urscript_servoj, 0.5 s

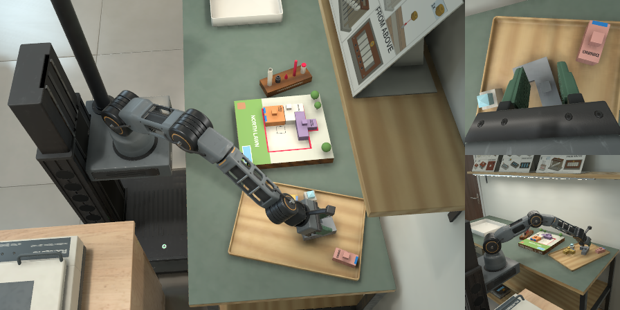R joints 38 58 63 -121 -32 -82, 662 -366 82, 74 0 -68, -1 -100 -1, 42. Torso joints 454. Base. Camera 378 -943 1485, 1 51 -86, 100 -6 -2
servoj([0.6691, 1.0124, 1.1068, -2.1113, -0.5612, -1.4338])
rq_move(140)
set_torso([0.454])
set_base([0.000, 0.000, 0.0000])

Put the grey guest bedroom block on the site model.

servoj([0.6933, 1.0817, 0.9738, -2.1910, -0.7418, -1.4719])
set_base([0.000, 0.000, 0.0001])
